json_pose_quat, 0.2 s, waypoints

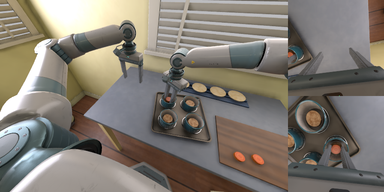R 551 78 50, 0 0 -100, 47 88 0, 35. L 544 329 127, 0 0 -100, 0 100 0, 103. Base. Camera 127 38 503, 61 31 -73, 45 -89 0
{"right": {"position": [0.551, 0.078, 0.050], "rotation": [0.001, -0.242, -0.970, 0.001], "gripper": 0.035}, "left": {"position": [0.544, 0.329, 0.127], "rotation": [0.002, 0.000, 1.000, -0.002], "gripper": 0.103}, "base": [0.000, 0.000, 0.000]}

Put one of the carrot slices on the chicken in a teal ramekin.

{"right": {"position": [0.551, 0.079, 0.050], "rotation": [-0.001, -0.245, -0.969, -0.001], "gripper": 0.050}}
